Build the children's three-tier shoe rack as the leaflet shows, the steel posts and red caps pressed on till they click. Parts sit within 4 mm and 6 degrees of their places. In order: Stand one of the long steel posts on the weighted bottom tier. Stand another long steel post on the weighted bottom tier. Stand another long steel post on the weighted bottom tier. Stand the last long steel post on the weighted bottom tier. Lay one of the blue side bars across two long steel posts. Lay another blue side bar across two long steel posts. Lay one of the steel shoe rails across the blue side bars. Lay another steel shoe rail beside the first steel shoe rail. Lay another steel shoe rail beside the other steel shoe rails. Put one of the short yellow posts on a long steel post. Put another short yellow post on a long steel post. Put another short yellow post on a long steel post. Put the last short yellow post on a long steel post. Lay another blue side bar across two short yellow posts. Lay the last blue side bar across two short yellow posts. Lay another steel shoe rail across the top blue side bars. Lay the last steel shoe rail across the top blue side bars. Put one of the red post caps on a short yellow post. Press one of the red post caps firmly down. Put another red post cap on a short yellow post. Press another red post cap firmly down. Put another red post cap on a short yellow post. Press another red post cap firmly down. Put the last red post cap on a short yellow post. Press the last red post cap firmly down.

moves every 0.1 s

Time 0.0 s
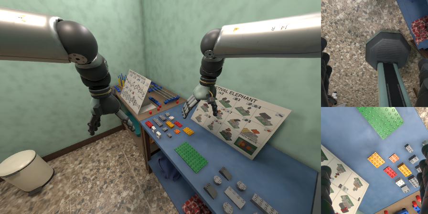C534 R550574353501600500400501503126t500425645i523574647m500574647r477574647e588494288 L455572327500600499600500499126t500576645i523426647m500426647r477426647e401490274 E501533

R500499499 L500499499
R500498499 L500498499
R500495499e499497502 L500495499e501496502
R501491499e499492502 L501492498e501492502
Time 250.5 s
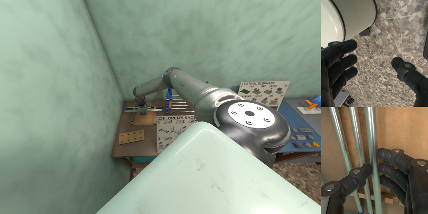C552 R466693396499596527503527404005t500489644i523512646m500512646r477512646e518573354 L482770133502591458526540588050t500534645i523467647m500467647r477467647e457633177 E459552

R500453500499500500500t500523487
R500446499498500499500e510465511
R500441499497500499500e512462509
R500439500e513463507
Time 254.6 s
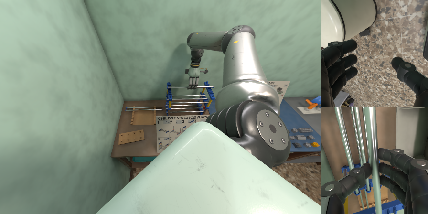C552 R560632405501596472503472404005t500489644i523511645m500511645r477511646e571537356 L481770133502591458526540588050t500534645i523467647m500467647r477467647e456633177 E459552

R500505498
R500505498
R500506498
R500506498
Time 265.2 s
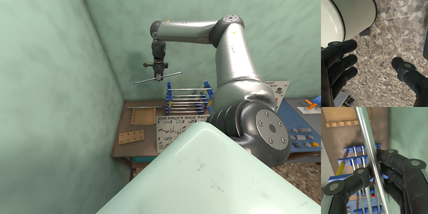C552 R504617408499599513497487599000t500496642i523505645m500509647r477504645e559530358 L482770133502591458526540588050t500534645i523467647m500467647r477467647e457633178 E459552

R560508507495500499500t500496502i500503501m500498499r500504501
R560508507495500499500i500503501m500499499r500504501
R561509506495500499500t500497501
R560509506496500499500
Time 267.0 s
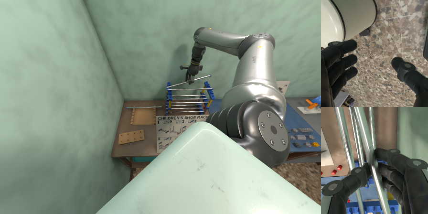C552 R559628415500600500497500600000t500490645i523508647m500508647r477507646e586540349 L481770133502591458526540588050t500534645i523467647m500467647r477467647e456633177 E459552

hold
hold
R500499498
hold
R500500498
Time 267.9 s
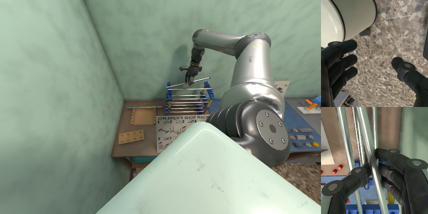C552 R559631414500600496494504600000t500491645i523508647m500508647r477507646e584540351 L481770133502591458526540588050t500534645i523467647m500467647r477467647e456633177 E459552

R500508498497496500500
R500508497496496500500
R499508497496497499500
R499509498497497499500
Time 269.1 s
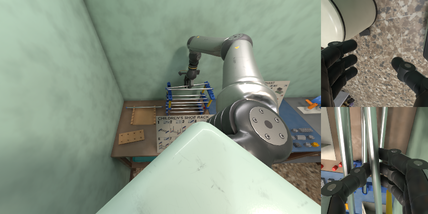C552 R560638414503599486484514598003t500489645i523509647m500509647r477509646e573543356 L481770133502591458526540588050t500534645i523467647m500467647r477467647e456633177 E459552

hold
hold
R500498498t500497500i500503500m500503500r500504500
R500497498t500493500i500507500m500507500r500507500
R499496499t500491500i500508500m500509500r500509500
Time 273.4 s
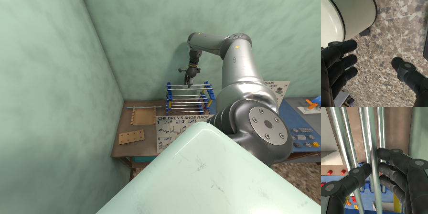C552 R559635414501599485499515599006t500488644i523511646m500511647r477512646e572542356 L481770133502591458526540588050t500534645i523467647m500467647r477467647e456633177 E459552

R500503499
Rt500519491
R500499498501500500500
R500499498
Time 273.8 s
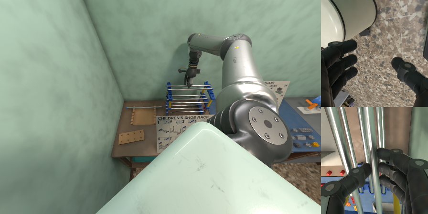C552 R559636414501599486499514599006t500488644i523511646m500511647r477512646e572543356 L481770133502591458526540588050t500534645i523467647m500467647r477467647e456633177 E459552

hold
Rt500514494i500492497m500491497r500493497
Rt500505498i500497499m500497499r500498499
Rt500499500i500501500m500501500r500501500
hold
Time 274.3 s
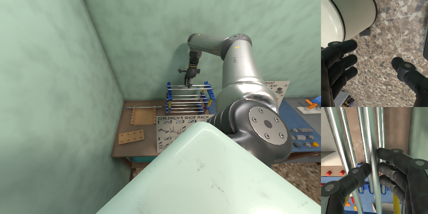C552 R559636414501599486499514599007t500487645i523511647m500512647r477513646e573543356 L482770133502591458526540588050t500534645i523467647m500467647r477467647e456633177 E459552

Ri500501500m500501500r500501500
Rt500499500i500501500m500501500r500501500
Rt500497500i500503500m500503500r500503500
Rt500494500i500506500m500505500r500505500
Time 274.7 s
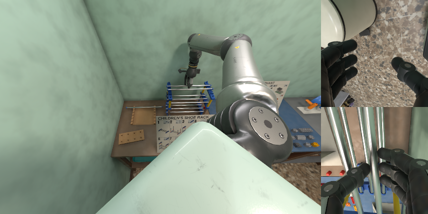C552 R559636414501599486499514599012t500485645i523513647m500514647r477514646e573543356 L481770133502591458526540588050t500534645i523467647m500467647r477467647e456633177 E459552

Ri500505500
Rr500502500
hold
hold
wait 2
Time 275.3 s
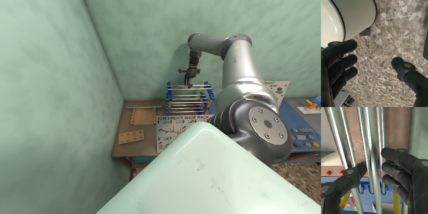C552 R559636414501599486499514599021t500480645i523518647m500518647r477518646e573543356 L481770133502591458526540588050t500534645i523467647m500467647r477467647e456633177 E459552

R500497499
R500490500
R498483499
R494477496e502487498
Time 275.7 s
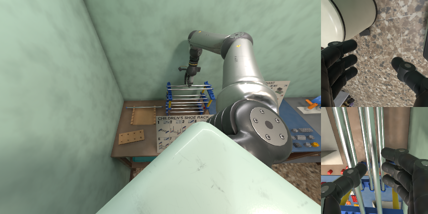C552 R558631414501599486499514599021t500480645i523518647m500518647r477518646e573541356 L481770133502591458526540588050t500534645i523467647m500467647r477467647e456633177 E459552

R489475490e505481496
R478477481e509481494
R470481473e511484493
R469484471e509487494
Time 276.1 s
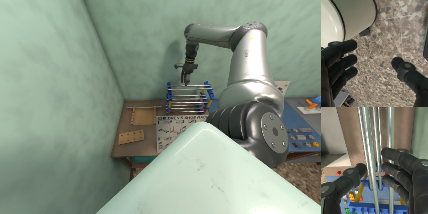C552 R550623408501599486499514599021t500480645i523518647m500518647r477518646e577533353 L481770133502591458526540588050t500534645i523467647m500467647r477467647e456633177 E459552

R472487474e505490496
R479490481e502493498
R486493487e500495499
R493497493
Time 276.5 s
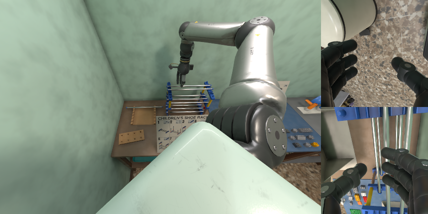C552 R540619400501599486499514599021t500480645i523518647m500518647r477518646e579530352 L482770133502591458526540588050t500534645i523467647m500467647r477467647e456633178 E459552

hold
R499498498
hold
B500500501
B500500509
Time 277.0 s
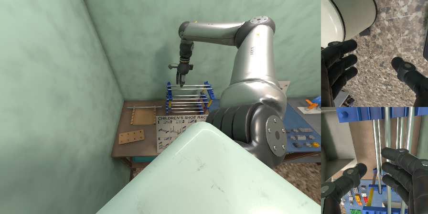C552 R539619399501599486499514599021t500480645i523518647m500518647r477518646e579530351 L481770133502591458526540588050t500534645i523467647m500467647r477467647e455633178 E459552

B500500523
B500500539
B500500552
B500500562
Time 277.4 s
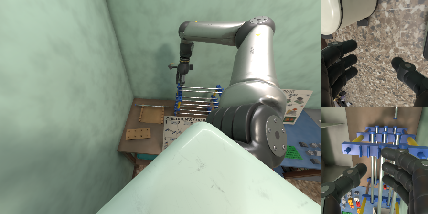C552 R539619399501599486499514599021t500480645i523518647m500518647r477518646e582530350 L481770133502591458526540588050t500534645i523467647m500467647r477467647e454633179 E459552

B500500567
B500500567
B500500564
B500500556
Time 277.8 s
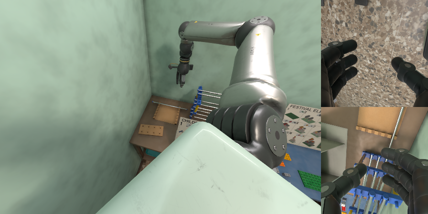C552 R539619399501599486499514599021t500480645i523518647m500518647r477518646e582530350 L482770133502591458526540588050t500534645i523467647m500467647r477467647e455633179 E459552

B500500544
B500500528
B500500512
hold
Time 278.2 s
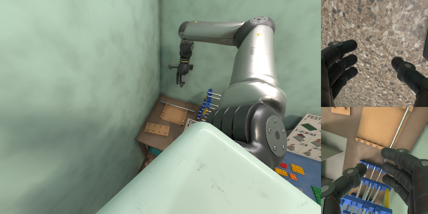C552 R540619399501599486499514599021t500480645i523518647m500518647r477518646e579530351 L482770133502591458526540588050t500534645i523467647m500467647r477467647e456633177 E459552

hold
hold
hold
R499507500500494500500
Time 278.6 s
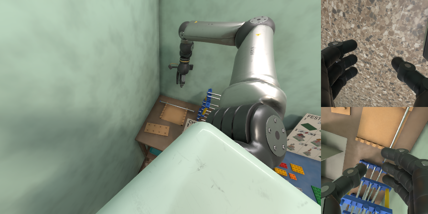C552 R539619400501599486498514599021t500480645i523518647m500518647r477518646e579530351 L481770133502591458526540588050t500534645i523467647m500467647r477467647e456633177 E459552

R500517502501487500500
R501526504502479500500
R501531505502472501500
R501531505502468501500e493516506
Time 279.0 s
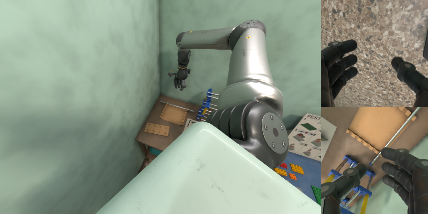C552 R540632402505599489463512592021t500480645i523518647m500518647r477518646e576532353 L482770133502591458526540588050t500534645i523467647m500467647r477467647e456633177 E459552

R501529504502467501500e498519504
R501527504502467501500e499517503
R501526503502466501500e500516502
R500525503502466502500e502515501
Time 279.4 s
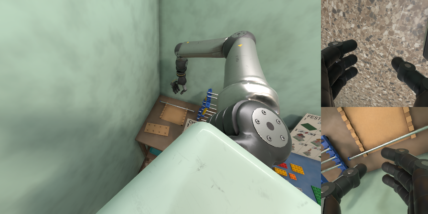C552 R540644404508600494422510562021t500480645i523518647m500518647r477518646e574540355 L482770133502591458526540588050t500534645i523467647m500467647r477467647e456633177 E459552

R501523503502466502500e503515500
R501522504502466502500e502515500 Le501500500
R501523503501466502500e500514500
R501523503501466502500e499513500
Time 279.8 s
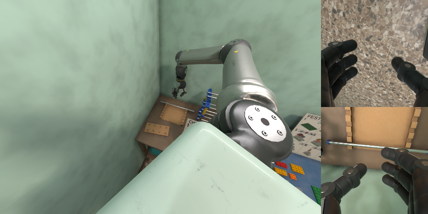C552 R541655406507600499401507516021t500480645i523518647m500518647r477518646e574547355 L482770133502591458526540588050t500534645i523467647m500467647r477467647e455633177 E459552

R500523503501466502500e499513500
R501523504501466502500
R501523504500466502500
R501524504500466502500e493513502
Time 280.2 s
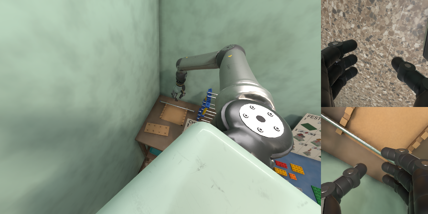C552 R541666409504600501407504464021t500480645i523518647m500518647r477518646e573552356 L481770133502591458526540588050t500534645i523467647m500467647r477467647e455633177 E459552

R501526503500466502500
R501527504500466501500
R501528505500466501500e485518503
R501531505499467501500e481523502
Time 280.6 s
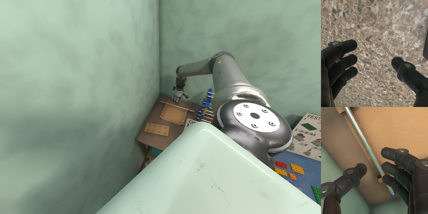C552 R542679411501600500437501423021t500480645i523518647m500518647r477518646e567559357 L481770133502591458526540588050t500534645i523467647m500467647r477467647e456633177 E459552

R502531505499470501500e479524501
R501526504500478501500e482521500
R501518502500486501500e487516499
R501508500501493500500
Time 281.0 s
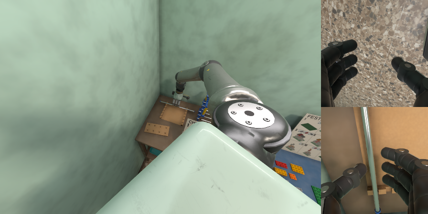C552 R542689413500600499462499407021t500480645i523518647m500518647r477518646e559568357 L482770133502591458526540588050t500534645i523467647m500467647r477467647e456633177 E459552

hold
hold
hold
R503505500
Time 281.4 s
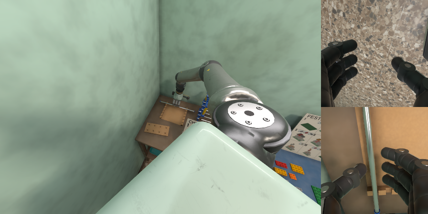C552 R542690414500600500463500407021t500480645i523518647m500518647r477518646e559568358 L482770133502591458526540588050t500534645i523467647m500467647r477467647e455633177 E459552

R505513502
R504518501
R502518500
R501515499500500500500
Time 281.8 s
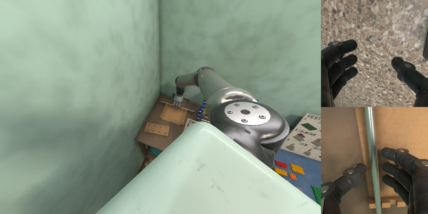C552 R544698414500600500463500407021t500480645i523518647m500518647r477518646e554575356 L482770133502591458526540588050t500534645i523467647m500467647r477467647e455633177 E459552

R501510498
hold
R500500499
hold
hold
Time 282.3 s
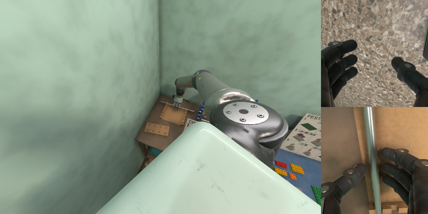C552 R544700414500600500463500407021t500480645i523518647m500518647r477518646e552578355 L482770133502591458526540588050t500534645i523467647m500467647r477467647e455633177 E459552

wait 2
Rt500504500i500496500m500496500r500497501
Rt500505500i500494500m500494500r500496501
Rt500505500r500495500
Rt500505500i500494500m500494500r500494500
